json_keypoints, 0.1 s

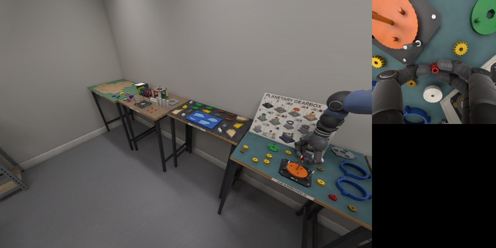R 530 -777 23, 0 1 -100, 97 -24 0, 14, tips 0 -19 158, 15 17 160, -15 17 160. Base. Camera 141 -26 615, 82 -15 -56, -18 -98 -1
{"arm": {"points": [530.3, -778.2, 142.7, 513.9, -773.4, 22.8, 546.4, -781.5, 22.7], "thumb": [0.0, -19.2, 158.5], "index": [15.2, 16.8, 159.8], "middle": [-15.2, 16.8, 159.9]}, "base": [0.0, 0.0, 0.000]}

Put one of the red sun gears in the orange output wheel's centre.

{"arm": {"points": [527.6, -772.7, 171.7, 517.5, -769.9, 51.7, 537.1, -773.8, 51.6], "thumb": [0.0, -16.5, 156.8], "index": [15.2, 14.6, 158.6], "middle": [-15.2, 14.7, 158.7]}}
